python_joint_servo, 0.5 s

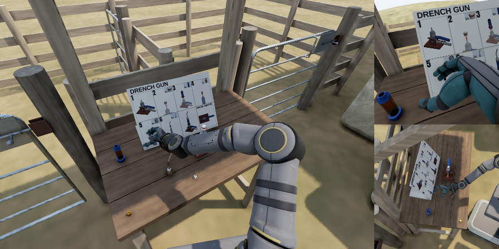R joints 34 53 61 111 18 -24 2, 572 235 133, 23 77 -59, 96 -26 4, 52, tips 13 7 104, 18 71 106, 4 72 105. Torso joints 592. Base. Camera 22 147 710, 72 -11 -68, -15 -99 0
arm.servo_j([0.590, 0.929, 1.065, 1.941, 0.308, -0.423, 0.027])
arm.gripper.move(0.052)
arm.move_thumb(0.013, 0.007, 0.104)
arm.move_index(0.018, 0.071, 0.106)
arm.move_middle(0.004, 0.072, 0.105)
torso.move(0.592)
base.move(0.000, 0.000, 0.000)

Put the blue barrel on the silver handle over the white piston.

arm.servo_j([0.138, 0.988, 0.885, 1.753, 0.608, -0.624, -0.031])
arm.move_index(0.018, 0.072, 0.106)
